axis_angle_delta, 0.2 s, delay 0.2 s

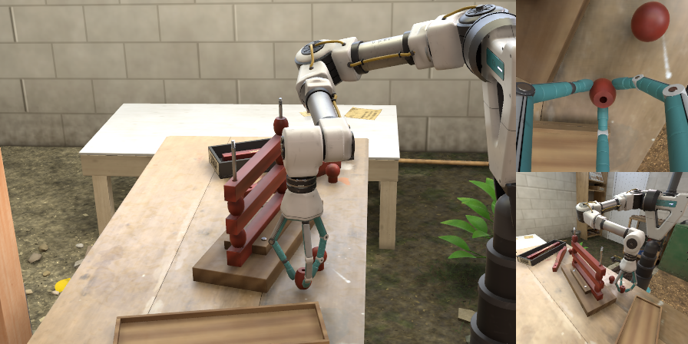R 436 -22 752, 0 0 -100, -94 35 0, 28, tips 0 -19 197, 18 11 198, -18 12 199. Base. Camera 494 1457 1612, 2 -92 -39, -100 0 -4

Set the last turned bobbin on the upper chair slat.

position: 1.1 -0.6 9.5; rotation: -0.90 -0.38 0.21 0.1; gripper: 3.8; thumb: 0.0 3.2 -1.3; index: -4.4 -2.6 -2.6; middle: 4.5 -2.8 -2.6
base: 0.0 0.0 0.0
